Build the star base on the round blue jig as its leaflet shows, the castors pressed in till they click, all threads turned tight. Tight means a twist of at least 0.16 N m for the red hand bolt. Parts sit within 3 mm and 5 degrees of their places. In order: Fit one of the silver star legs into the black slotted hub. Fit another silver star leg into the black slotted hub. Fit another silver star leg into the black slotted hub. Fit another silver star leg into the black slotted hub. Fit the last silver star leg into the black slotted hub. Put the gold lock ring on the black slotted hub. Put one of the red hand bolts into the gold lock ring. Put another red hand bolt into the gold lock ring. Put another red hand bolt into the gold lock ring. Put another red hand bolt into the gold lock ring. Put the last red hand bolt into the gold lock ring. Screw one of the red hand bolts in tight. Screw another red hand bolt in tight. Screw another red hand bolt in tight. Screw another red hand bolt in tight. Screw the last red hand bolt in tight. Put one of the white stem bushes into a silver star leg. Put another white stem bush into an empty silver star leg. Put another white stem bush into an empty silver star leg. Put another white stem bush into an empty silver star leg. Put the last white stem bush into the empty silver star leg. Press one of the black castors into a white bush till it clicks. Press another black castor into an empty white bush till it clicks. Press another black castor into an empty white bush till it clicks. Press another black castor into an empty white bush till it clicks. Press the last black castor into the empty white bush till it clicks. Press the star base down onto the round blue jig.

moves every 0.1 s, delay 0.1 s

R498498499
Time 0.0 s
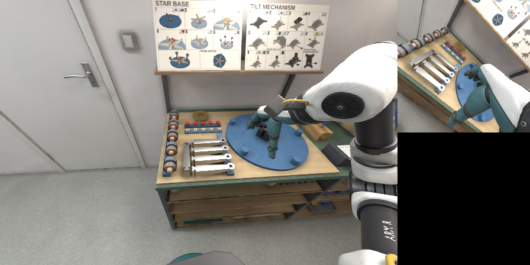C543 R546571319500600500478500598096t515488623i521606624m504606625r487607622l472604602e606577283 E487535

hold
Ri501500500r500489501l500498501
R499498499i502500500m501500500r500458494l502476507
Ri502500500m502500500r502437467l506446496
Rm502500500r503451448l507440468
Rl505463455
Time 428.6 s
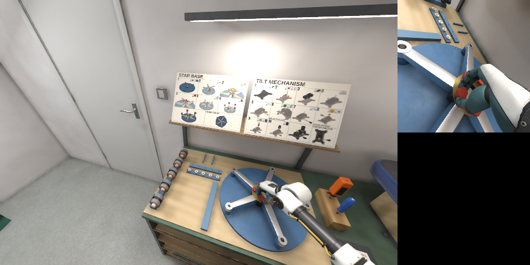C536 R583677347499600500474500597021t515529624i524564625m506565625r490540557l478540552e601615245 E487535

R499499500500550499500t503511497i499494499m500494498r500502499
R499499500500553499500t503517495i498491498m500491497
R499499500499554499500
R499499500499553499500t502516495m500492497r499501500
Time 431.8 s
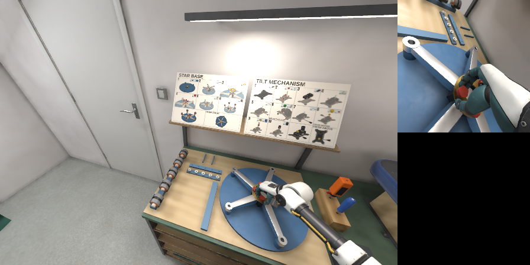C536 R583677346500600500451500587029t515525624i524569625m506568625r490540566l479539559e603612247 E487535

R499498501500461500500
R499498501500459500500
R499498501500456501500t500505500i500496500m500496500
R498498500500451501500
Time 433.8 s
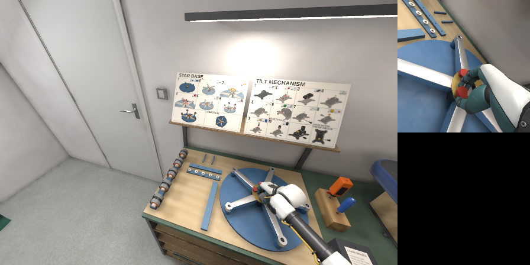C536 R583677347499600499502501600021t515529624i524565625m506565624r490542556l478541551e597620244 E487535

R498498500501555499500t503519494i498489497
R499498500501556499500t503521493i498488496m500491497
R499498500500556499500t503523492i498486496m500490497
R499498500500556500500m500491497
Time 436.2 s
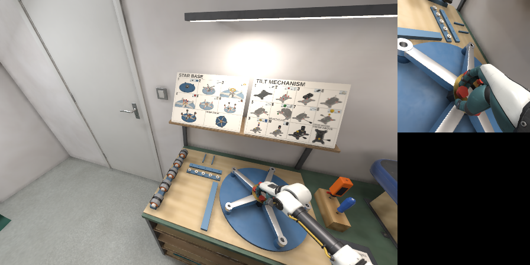C536 R583677346500600500460500592029t515525624i524568625m506569626r490540563l478540557e602614246 E487535

R499498501500462500500l500500502
R499498501500460500500m500501500r500500501
R499498500500457500500l500500501
R499498500500453500500t500502500m500499500r500500501l501500501
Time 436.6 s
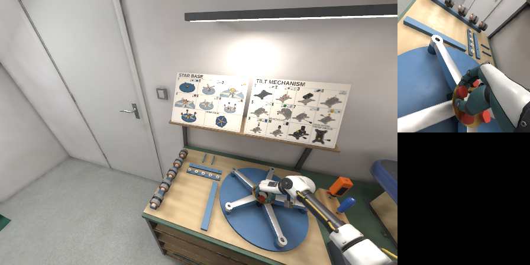C536 R583677347500600500418500558029t515525624i524568625m506569626r490540565l478540559e604610256 E487535

R498499500500449500500t502519495i499491498m500490497r500500499l501500500
R498498500500452500500t504538484i497481494m499481492r500500497l501500498
R497498500499470500500t507547472i496474489m499475487
R497498499499496500500t504540479i497479492m499480490r500500497l501500497
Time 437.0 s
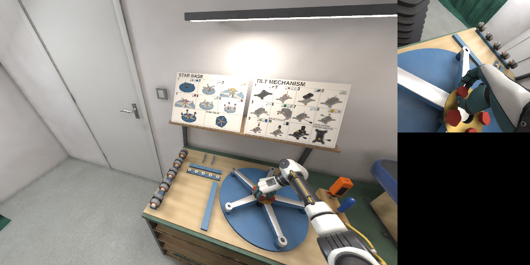C536 R583677347499600501400499496018t516531623i523565625m505564624r490540564l479539558e592614273 E487535

R498497499500525499500t503535483i499482493m502485493r500500497
R498497499500544499500t499532485i500482494m504490495l500500498
R498498498500550500500t498527488i498486496m502491496r500500497l500500498
R498498498500548500500t498520492i498490497m501493497l500500498
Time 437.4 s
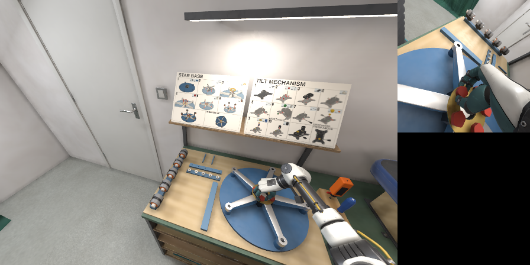C536 R583677347500600499405501531018t517531623i524565625m505563624r490540561l479540555e596613267 E487535

R498498499501545500500t498514495i498494498m501495498r500501497l500501498
R498499500501541500500t499509497i499496499m501496499l500501498
R498498500501539500500t500508498m501496499l500501498
R498498501501539500500t501512496i499494498m501495498r499501499
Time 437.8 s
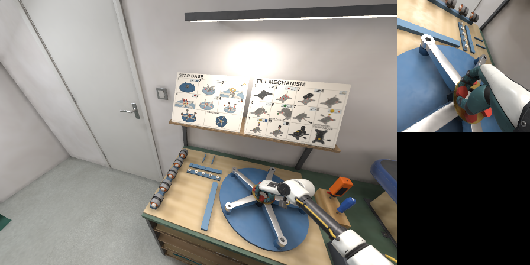C536 R583677347500600499440501580020t514530623i524566625m506565624r490541558l479541552e604611253 E487535

R498498501501538500500t502517494i498492497m500492497l500501499
R499498500500539500500t503522493i498490497m500491497r500501499
R499498500500543500500t504527489i498487496m500488495r500501499
R499498501500549500500t504530487i498485495m500486494r500501499
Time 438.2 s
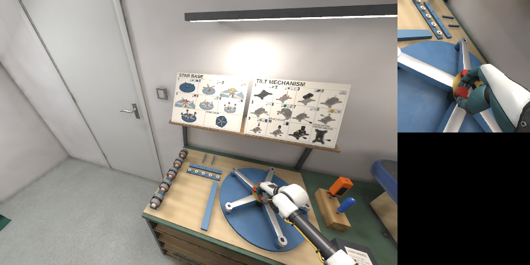C536 R583677347499600500490500600019t514531623i524566625m506565624r490542556l478542551e599618244 E487535

R499499501500553500500t504530488i497484495m499485495
R499498501500555499500t504528489m499486495
R500499501499556499500t504525490i497487496m499488496
R500499501499556499500t504522492i498488496m500490496
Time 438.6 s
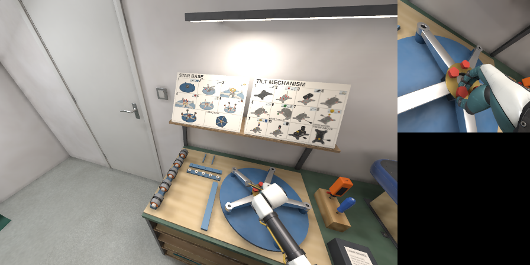C536 R583677347499600501560500580019t514531624i524565625m506564625r490543556l478542551e580631245 E487535

R500499500499555499500t503518495i499491498m500493498
R500499500499556499500t502515496i499493498m500494498
R500499500499555500500t502513497i499494499m500495499
R500499500499554500500t502510497i499495499m500497499
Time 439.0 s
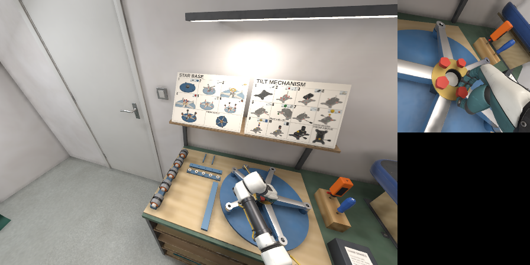C536 R583677347499600500599500514020t514530624i524565625m506564625r490543556l478542551e560636260 E487535

R500499499500538500500t501505499i499498500m500499500
R500499499t500499500i500501500m500501500
R500499499t500498500i500503500m500502500
Rt501497500i500504500m500503500
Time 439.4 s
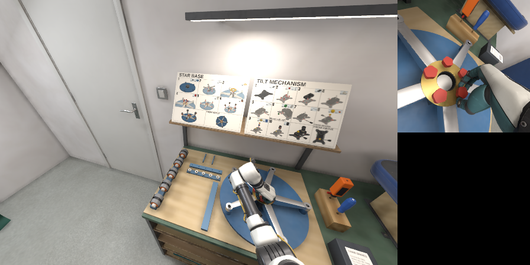C536 R583677347500600501596501471023t514528624i524566625m506565625r490543556l478542551e555633273 E487535

Ri500503500
Ri500500499
Rt500499500i500499500r500499502l500499502
R499498499500492500500t500499500r500499504l500499503
R499498499500473500500m500501500r500497505l501497504
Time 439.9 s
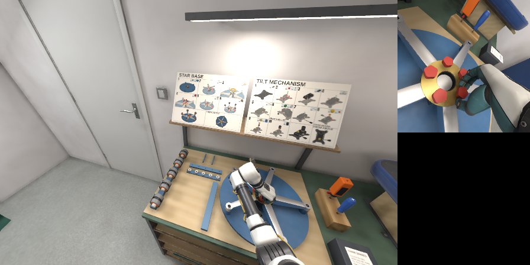C536 R583678347499600501596501472028t514525624i524568625m506568625r490542556l478541551e555633273 E487535

R499499498500455499500r500499506l501499505
R500498498500447499500i500501500
R500498498501446500500r500501503l500500503
R501498500501445500500r500500502
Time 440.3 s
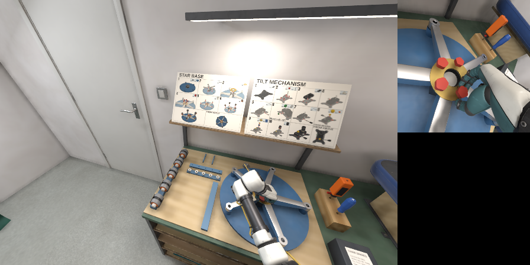C536 R583678347500600500597500523027t514525624i524568625m506566625r490540563l479539557e560636260 E487535

R500499500501445500500m500504501
R499499500501445500500t501500500m500501500l500500501
R499499500500446501500r500500501
R499498500500446501500
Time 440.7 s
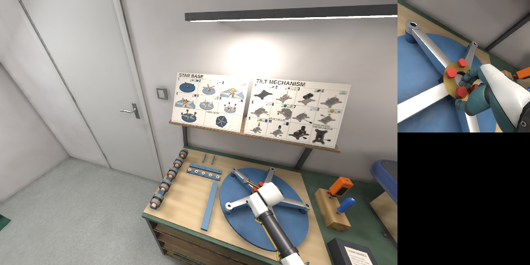C536 R583678347500600500554500584030t515525624i524569625m506570625r490540565l478539559e578632245 E487535

R499497500501449501500
R499497500501454501500
R499498500501459500500
R500498501500461500500
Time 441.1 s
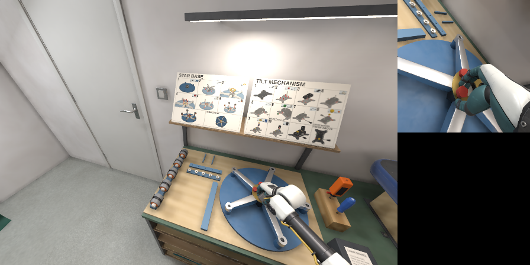C536 R583678347500600500485500599029t515525624i524569625m506569625r490540566l478539559e598618244 E487535

R500499501500462500500
R499498501500463501500
R499498501500461501500
R498498501500459500500
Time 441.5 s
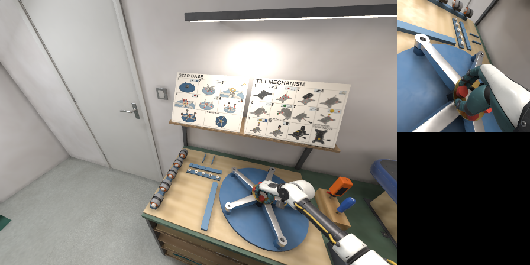C536 R583678347500600500437500577029t515525624i524569625m506568625r490540566l478539559e604611252 E487535

R498498501500456500500t500504500i500495500m500496500
R498498500500452500500
R499498500500452500500t499500500i500499500m501500500
R498498499500468500500t501510497i499495498m500496498r500500499l501500499
